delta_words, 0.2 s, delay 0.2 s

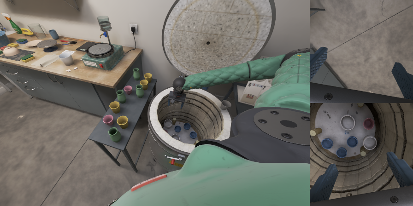R 155 703 561, 0 100 0, -96 0 28, 83. L -865 215 39, 0 100 0, -87 0 -50, 110. Base. Head -30 50. Camera 1267, 0 77 64, 100 0 0

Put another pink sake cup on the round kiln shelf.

R left 24 up 94 away 15 tipaway 0 L right 0 tipaway 0
